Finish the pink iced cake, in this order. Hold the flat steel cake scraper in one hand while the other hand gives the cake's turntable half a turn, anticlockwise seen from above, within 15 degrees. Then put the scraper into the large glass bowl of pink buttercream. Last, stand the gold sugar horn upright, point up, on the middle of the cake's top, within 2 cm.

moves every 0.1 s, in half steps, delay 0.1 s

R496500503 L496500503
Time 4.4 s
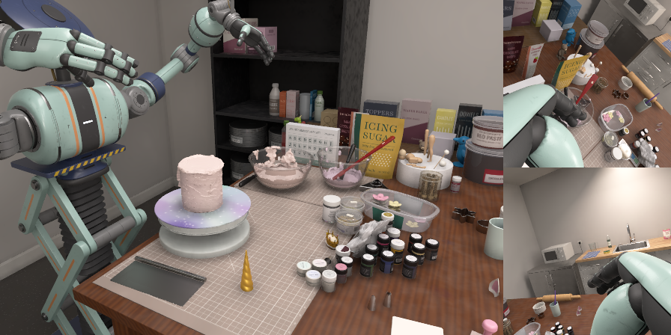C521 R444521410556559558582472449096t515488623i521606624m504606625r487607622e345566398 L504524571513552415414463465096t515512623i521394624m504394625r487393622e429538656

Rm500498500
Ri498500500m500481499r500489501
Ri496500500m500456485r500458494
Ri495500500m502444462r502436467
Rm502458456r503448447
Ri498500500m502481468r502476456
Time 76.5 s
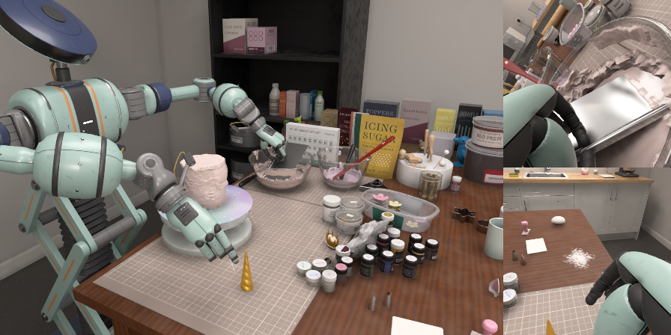C521 R488610417544587524552498414034t515514624i515580625m506544574r490540566e372552408 L523621576517596523415502553000t518464607i519445608m506455563r490457555e448569650

hold
hold
Lt501489495i503513490
Lt500496499i501505497
Lt500501500i500499500
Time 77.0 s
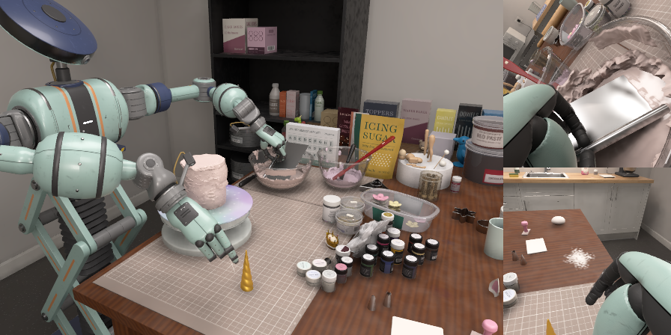C521 R488610417544587524552498414034t515514624i515580625m506544574r490540566e372552408 L523621576517596523415502553000t518464607i519445608m506455563r490457555e448569650

hold
Lt500501500
Lt500501500i500498500m500500501r500500501
Lt500505501i499494500m500501504r500501503
Lt500507500i499491500m500500506r500501505
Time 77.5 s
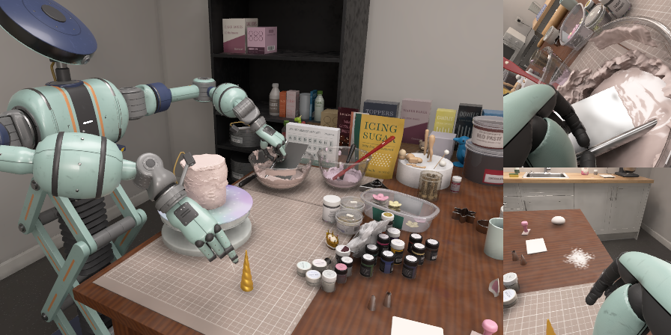C521 R488610417544587524552498414034t515514624i515580625m506544574r490540566e372552408 L523621576517596523415502553002t518466607i519443608m506455563r490457556e448569650

Lt500505500m500500506r500501505
Lt500502499m500500506r500501505
Lm500501505r500501505
Lm500501504r500501504
Lr500501503
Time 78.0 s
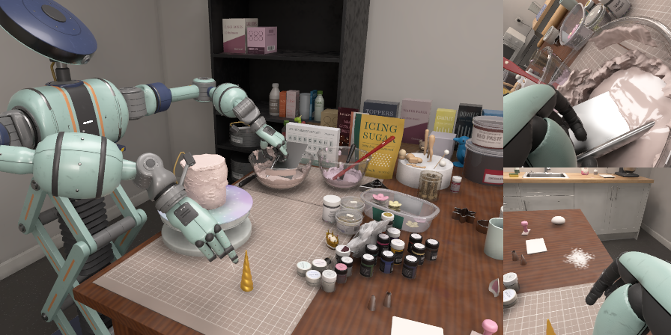C521 R488610417544587524552498414034t515514624i515580625m506544574r490540566e372552408 L523621576517596523415502553011t518471607i518435608m506456573r490459564e448569650

hold
hold
hold
hold
L496500503
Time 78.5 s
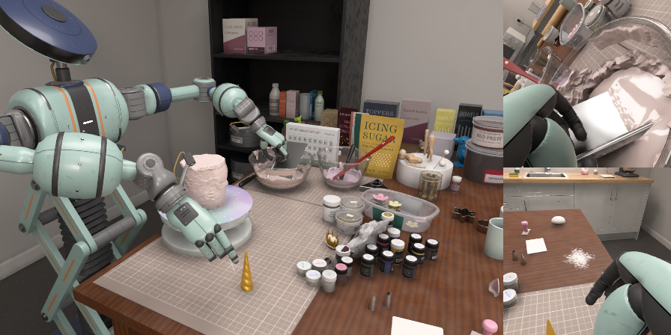C521 R488610417544587524552498414034t515514624i515580625m506544574r490540566e372552408 L523621576517596523415502553011t518471606i518435608m506456574r490460566e448569650

hold
hold
hold
hold
hold
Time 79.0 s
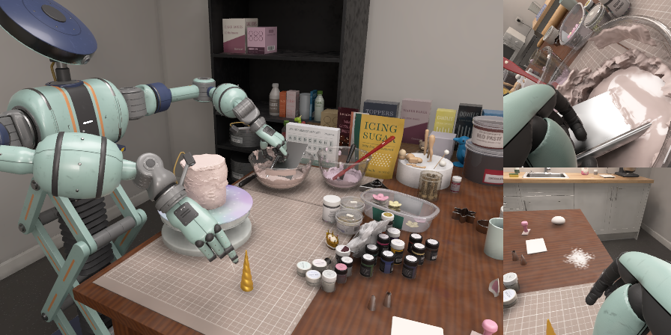C521 R488610417544587524552498414034t515514624i515580625m506544574r490540566e372552408 L522621576517596523415502553011t518471606i518435608m506456574r490460566e448569650

hold
hold
hold
hold
hold
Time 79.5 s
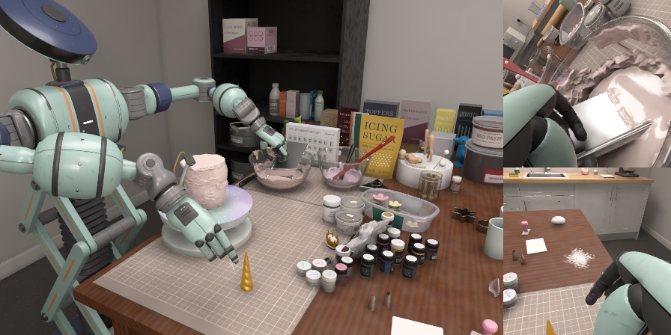C521 R488610417544587524552498414034t515514624i515580625m506544574r490540566e372552408 L522621576517596523415502553011t518471606i518435608m506456574r490460566e448569650

hold
hold
hold
hold
hold
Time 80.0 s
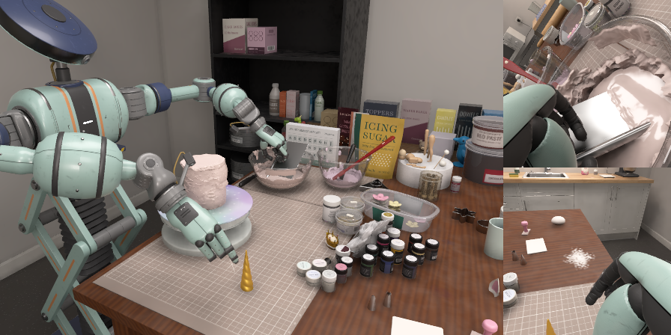C521 R488610417544587524552498414034t515514624i515580625m506544574r490540566e372552408 L522621576517596523415502553011t518471606i518435608m506456574r490460566e448569650

hold
hold
hold
hold
hold
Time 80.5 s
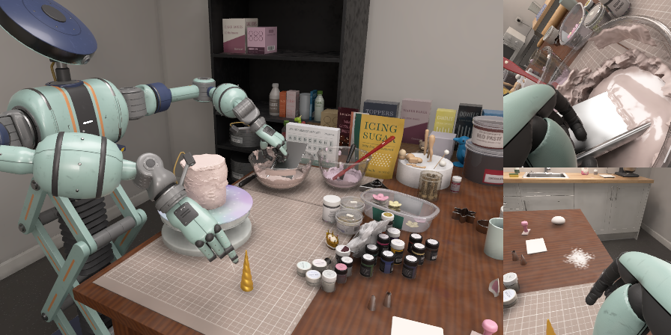C521 R488610417544587524552498414034t515514624i515580625m506544574r490540566e372552408 L522621576517596523415502553011t518471606i518435608m506456574r490460566e448569650

hold
hold
hold
hold
hold
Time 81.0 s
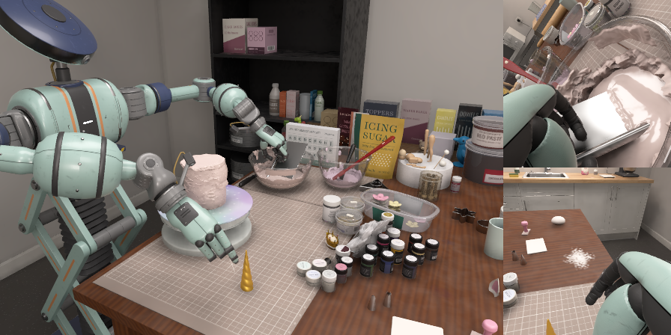C521 R488610417544587524552498414034t515514624i515580625m506544574r490540566e372552408 L522621576517596523415502553011t518471606i518435608m506456574r490460566e448569650

hold
hold
hold
hold
hold
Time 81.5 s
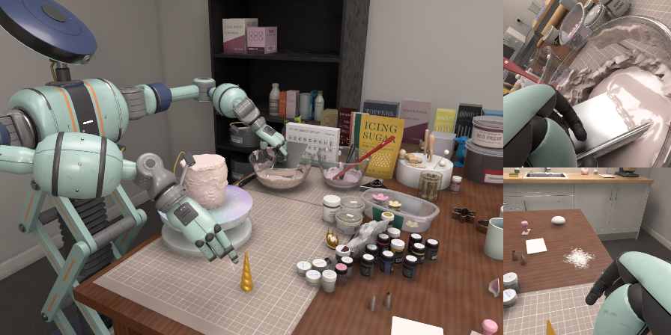C521 R488610417544587524552498414034t515514624i515580625m506544574r490540566e372552408 L522621576517596523415502553011t518471606i518435608m506456574r490460566e448569650

hold
hold
hold
hold
hold
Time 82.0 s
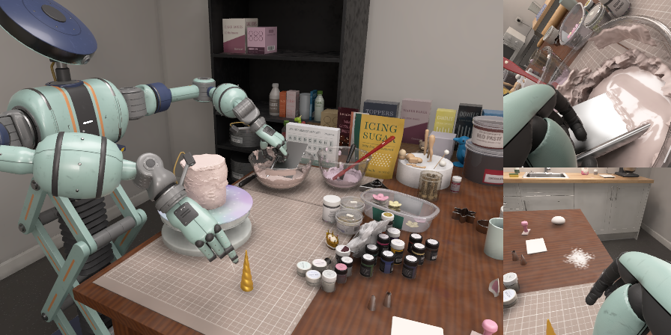C521 R488610417544587524552498414034t515514624i515580625m506544574r490540566e372552408 L522621576517596523415502553011t518471606i518435608m506456574r490460566e448569650

hold
hold
hold
hold
hold
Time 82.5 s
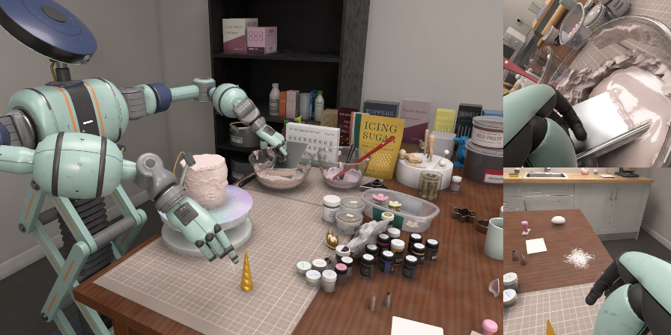C521 R488610417544587524552498414034t515514624i515580625m506544574r490540566e372552408 L522621576517596523415502553011t518471606i518435608m506456574r490460566e448569650

hold
hold
hold
hold
hold
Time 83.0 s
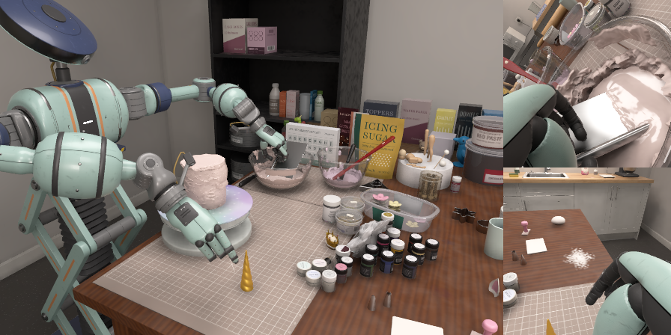C521 R488610417544587524552498414034t515514624i515580625m506544574r490540566e372552408 L522621576517596523415502553011t518471606i518435608m506456574r490460566e448569650

hold
Rt500504500i500497500 L496488498
Rt500506500i500495500 L495476497
Ri500495500 L495470496
L494468495
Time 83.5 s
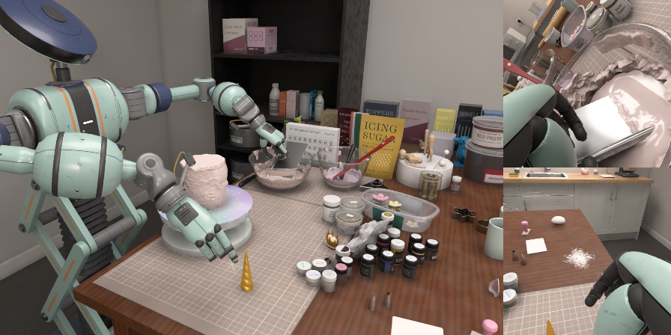C521 R488610417544587524552498414028t515517625i515577625m506544574r490540566e372552408 L522618575517596523415502553011t518471606i518435608m506456574r490460566e448568650

Rt501511498i501489498m500500498r500500498 L493456492
Rt500501500i500499500m500500501r500500499 L490442493
Rt500506499i500493499m500500499r500500499 L487434499497498496500
R498502504t499495501i499504501m500500501r500500501 L481434509494496493500
R506518511 L472438531488492483500
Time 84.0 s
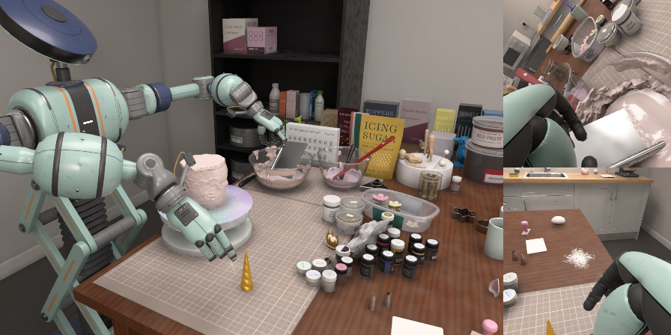C521 R488610417544587524552498414018t516524624i515570625m506543573r490540565e372552408 L520605574519596522415505552011t518471606i518435608m506456574r490460566e448567649

R515536520 L467444553484490477500
R520546523i500502500 L463446565481488474500
R521546521 L463448565480486473500
R521546516 L462452562481486474500
R518542513e535526521 L465456556483488475500e439520527
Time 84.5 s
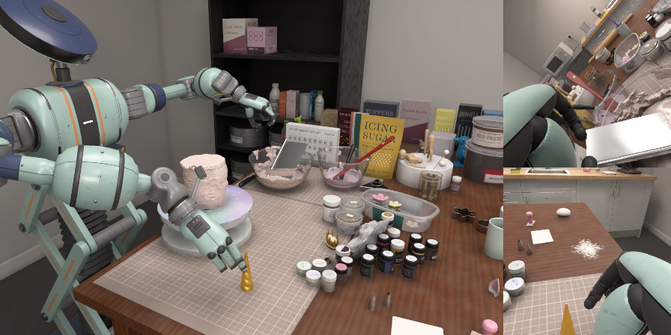C521 R493620422544587524552498414024t515520625i515574625m506543574r490540566e378557410 L512590587537592511414530540011t518471606i518435608m506456574r490460566e430569661

R516538514e542530524 L473464545485490480500
R515532511 L480474533490494484500
R507524508 L489490519
hold
L497496501
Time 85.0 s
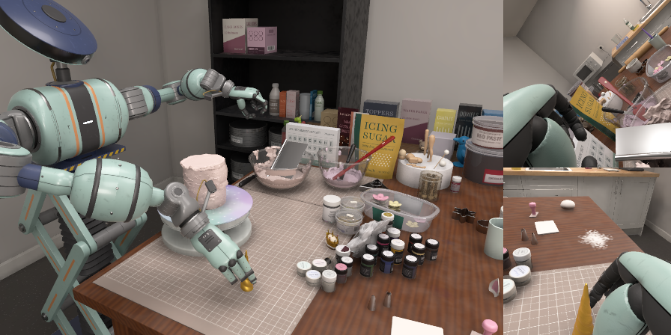C521 R498628424544587524552498414024t515520625i515574625m506543574r490540566e384562413 L508584596550587505417546532011t518471606i518435608m506456574r490460566e414575667

hold
hold
hold
hold
hold
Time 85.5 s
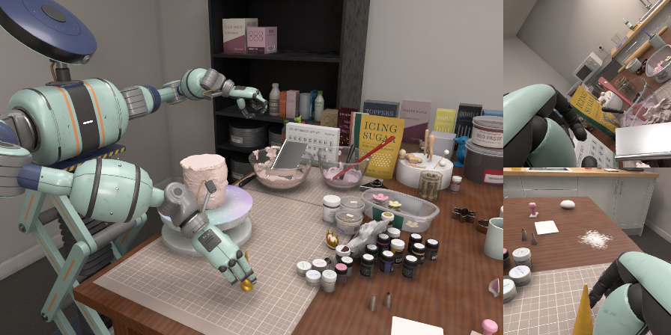C521 R498628424544586524552498414024t515520625i515574625m506543574r490540566e384562413 L508584596549587506417545532011t518471606i518435608m506456574r490460566e414575667

hold
hold
hold
R495498502t500502500i500499500
R493498501t500506500i500496500
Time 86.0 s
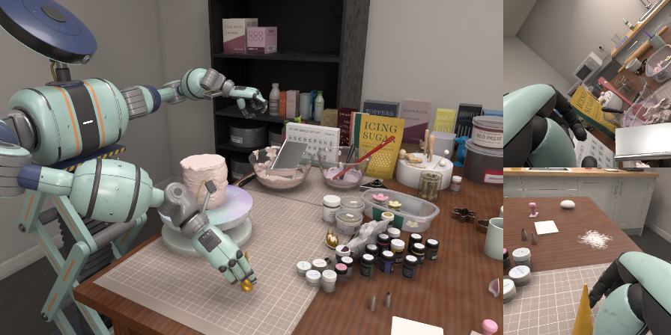C521 R498628424544586524552498414024t515520625i515574625m506543574r490540566e384562413 L508584595549587506417545532011t518471606i518435608m506456574r490460566e414575667

Ri500495500
Rt500506500
Rt500505500i500495500
Rt500505500i500495500
Rt500505500i500495500
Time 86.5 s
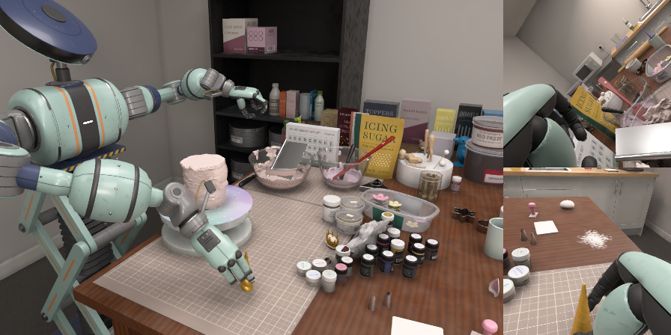C521 R497628424544586524552498414013t515528625i515568625m506543574r490540566e384562413 L508584595549587506417545532011t518471606i518435608m506456574r490460566e414575667

Rt500505500i500495500
Rt500505500i500495500
Rt500501500i500499500
Rt500505498i500495498m500500499r500500499
Rt501509497i501491497m500500497r500500497
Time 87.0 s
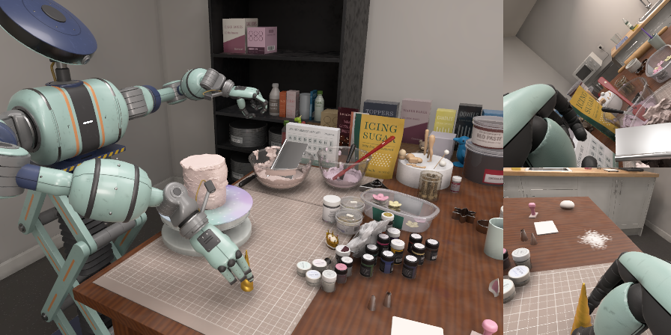C521 R497628424544586524552498414008t515531625i515565626m506543574r490540566e384562413 L508584595549587506417545532011t518471606i518435608m506456574r490460566e414575667

hold
Rm500500497r500500497
Rm500500497r500500497
Rm500500497
Rm500500497r500500497
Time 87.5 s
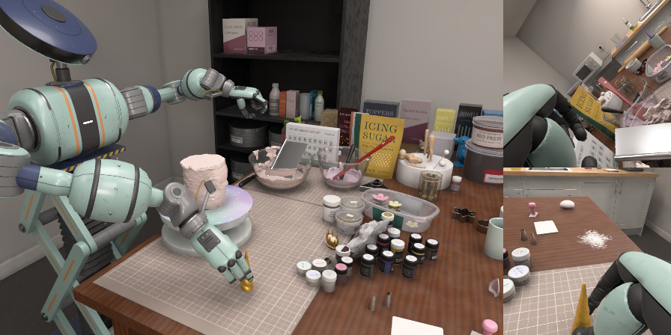C521 R497628424544586524552498414006t515532624i515563625m506544570r490540561e384562413 L508584595549587506417545532011t518471606i518435608m506456574r490460566e414575667

hold
Rm500500497r500501497
hold
hold
Rm500500497r500501498
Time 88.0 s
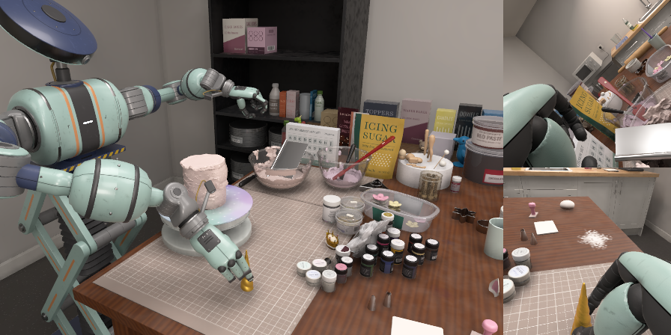C521 R497628424544586524552498414006t515532624i515563625m506544566r490541558e384562413 L508584595549587506417545532011t518471606i518435608m506456574r490460566e414575667

hold
hold
Rm500501499r500501499
hold
hold
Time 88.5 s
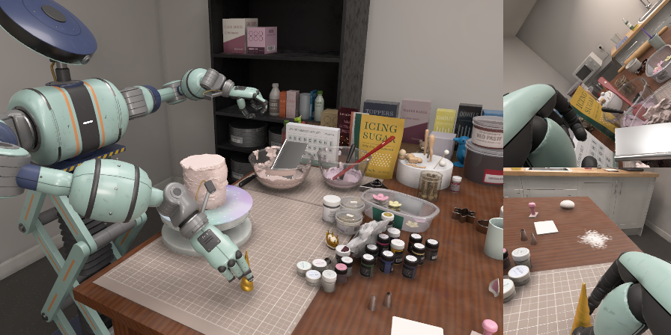C521 R497628424544586524552498414007t515532624i515563625m507544563r490542556e384562413 L508584595549587506417545532011t518471606i518435608m506456574r490460566e414575667

hold
hold
hold
hold
hold
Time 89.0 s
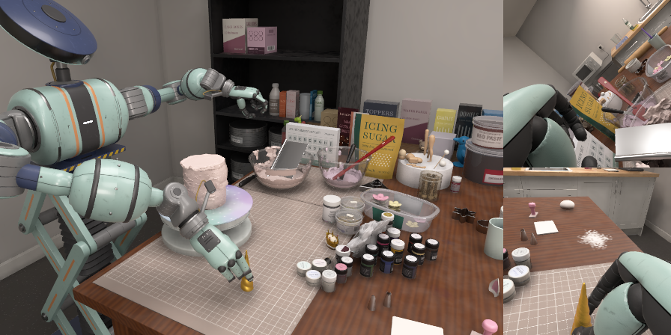C521 R497628424544586524552498414007t515532624i515563625m507545563r490543555e384562413 L508584595549587506417545532011t518471606i518435608m506456574r490460566e414575667

hold
hold
hold
hold
hold
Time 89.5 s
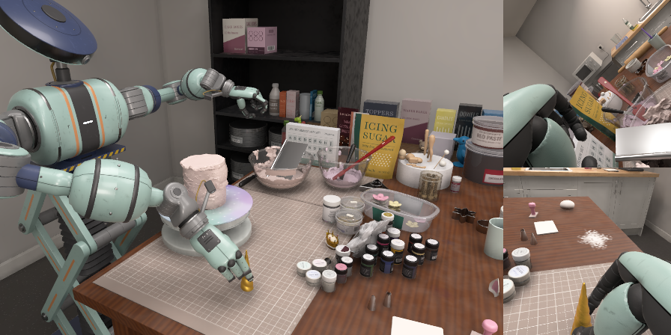C521 R497628424544586524552498414007t515532624i515563625m507545563r490543555e384562413 L508584595549587506417545532011t518471606i518435608m506456574r490460566e414575667

hold
hold
hold
hold
hold
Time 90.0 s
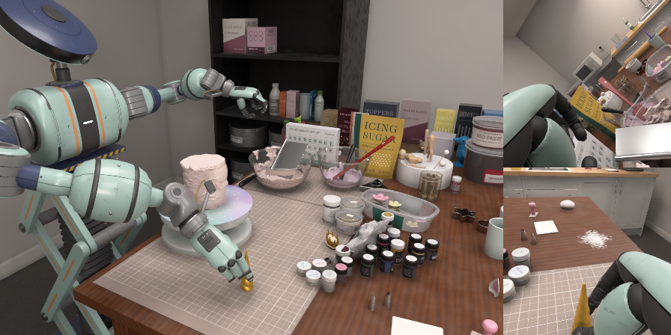C521 R497628424544586524552498414007t515532624i515563625m507545563r490543555e384562413 L508584595549587506417545532011t518471606i518435608m506456574r490460566e414575667

hold
hold
hold
hold
hold
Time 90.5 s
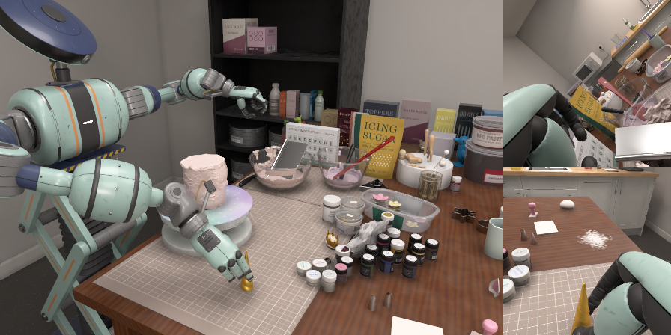C521 R497628424544586524552498414007t515532624i515563625m507545563r490543555e384562413 L508584595549587506417545532011t518471606i518435608m506456574r490460566e414575667

hold
hold
R496476503
R496450503
R494434508
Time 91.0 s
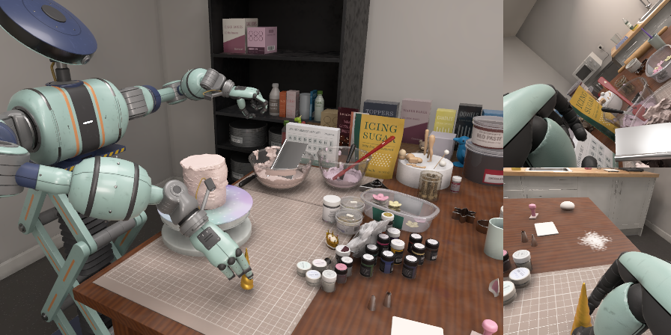C521 R497625424544586524552498414007t515532624i515563625m507545563r490543555e384561413 L508584595549587506417545532011t518471606i518435608m506456574r490460566e414575667

R489432515500504500500
R481424531500508500500
R474418550500512500500
R469416561499514502500t500508498
R467414566501516503500e519452526
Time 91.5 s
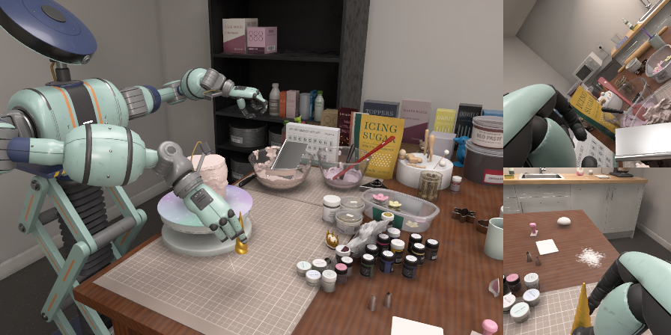C521 R494606431546586521546498411007t515532624i515563625m507545563r490543555e381551413 L508584595549587506417545532011t518471606i518435608m506456574r490460566e414575667

R466414568502518501500e519448531
R468414569500518500500
R465414570500518500500
R464416572500518500500
R462424577499522502500
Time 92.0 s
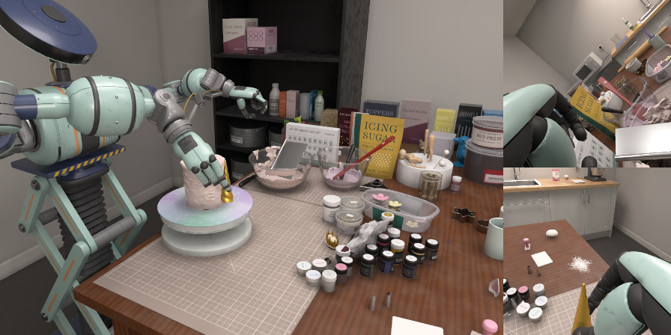C521 R485584448549586514531498405007t515532624i515563625m507545563r490543555e382536420 L508584595549587506417545532011t518471606i518435608m506456574r490460566e414575667

R462430582501524503500
R459438587502524501500
R457450592500522500500
R453474595499518502500
R455496592499514502500
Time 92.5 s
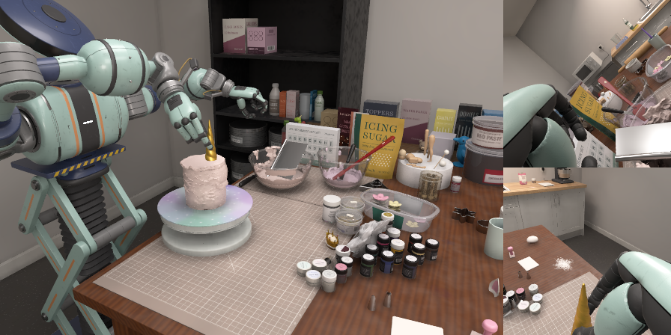C521 R475568469550586503511498401007t515532624i515563625m507545563r490543555e388522434 L508584595549587506417545532011t518471606i518435608m506456574r490460566e414575667

R463510575502510501500e532494546
R473520554
R485528528
R493530510500500500500
R497520501
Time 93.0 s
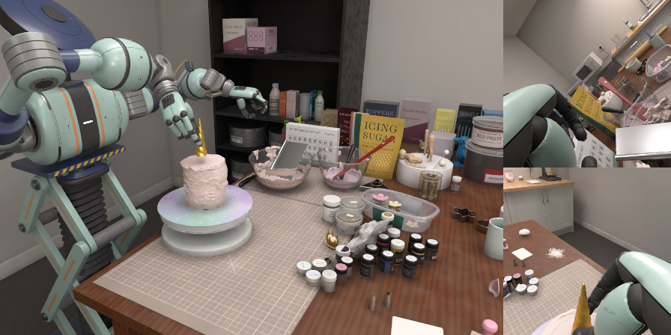C521 R468573483550587501505498400007t515532624i515563625m507545563r490543555e393519444 L508584596549587506417545532011t518471606i518435608m506456574r490460566e414575667

hold
hold
R496498503
hold
hold
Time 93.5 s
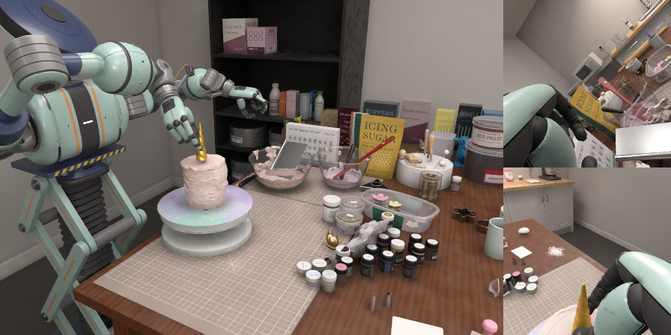C521 R468575483550586501505498400007t515532624i515563625m507545563r490543555e394520444 L507584595549587506417545532011t518471606i518435608m506456574r490460566e414575667

hold
hold
hold
hold
hold
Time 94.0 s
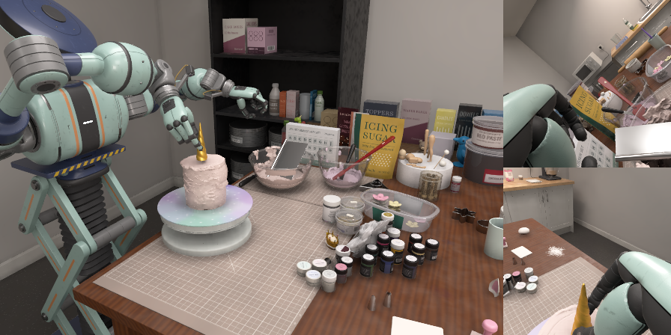C521 R468575483550587501505498400007t515532624i515563625m507545563r490543555e394520444 L508584595549587506417545532011t518471606i518435608m506456574r490460566e414575667

hold
hold
hold
hold
hold
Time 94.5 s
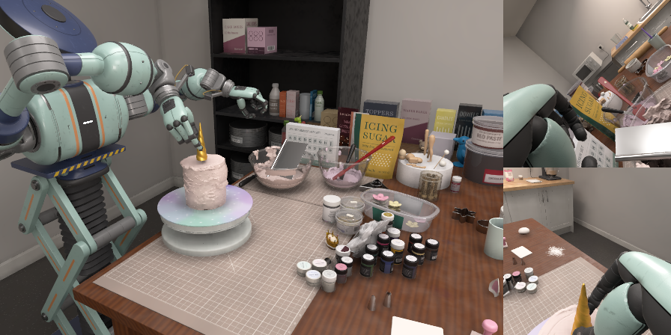C521 R468575483550587501505498400007t515532624i515563625m507545563r490543555e394520444 L508584595549587506417545532011t518471606i518435608m506456574r490460566e414575667

R497498505
R499500511
R499504513
R498506510
R497506505
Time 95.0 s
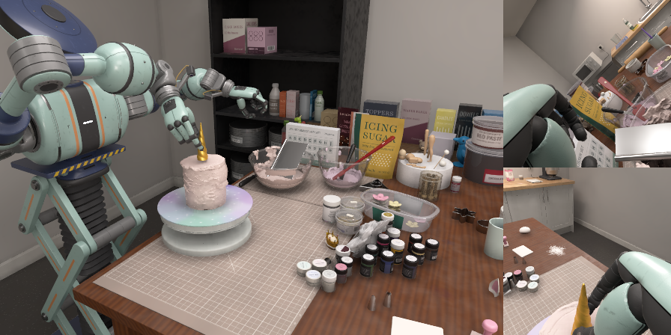C521 R468576485550587501505498400007t515532624i515563625m507545563r490543555e395520445 L508584595549587506417545532011t518471606i518435608m506456574r490460566e414575667

R496508503
R496508503
R496508503
R497498501
hold
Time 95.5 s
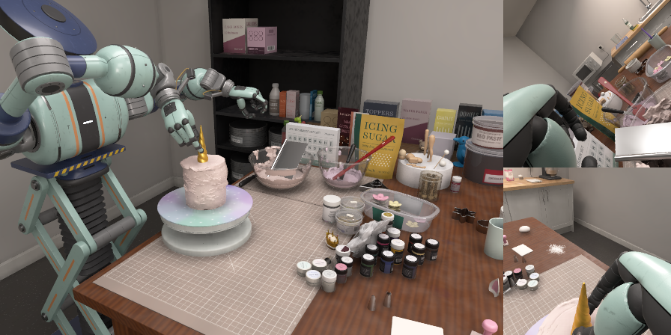C521 R468577485550586500504498400007t515533624i515563625m507545563r490543555e396521446 L507584595549587506417545532011t518471606i518435608m506456574r490460566e414575667

hold
L497498501
hold
hold
hold
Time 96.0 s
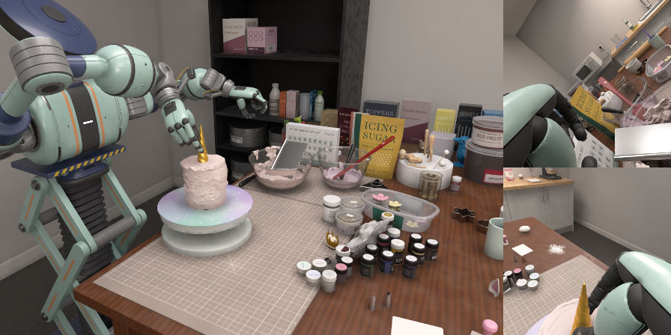C521 R468577485550587501505498400007t515533624i515563625m507545563r490543555e396521445 L508584595549587506417545532011t518471606i518435608m506456574r490460566e414575667

Rt501507498i501493498
Rt500503499i500497499
Rt500499500i500501500
hold
Rt500499500i500501500
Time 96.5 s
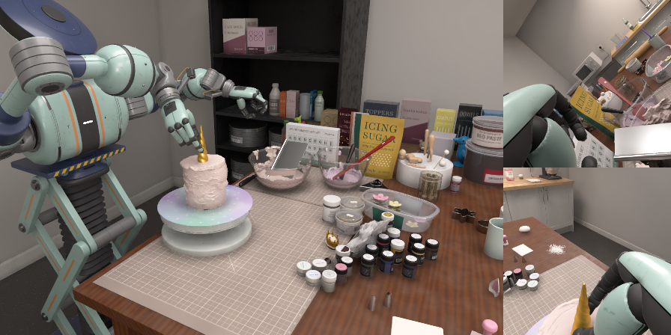C521 R468577485550586501505498400009t515531624i515564625m507545563r490543555e396521445 L508584595549587506417545532011t518471606i518435608m506456574r490460566e414575667

Rt500499500i500501500
Rt500497500i500502500
Rt500493500i500506500m500499502r500499502
Rt500490500i500509500m500499506r500499505
Rt501489500i500510500m500500507r500499505
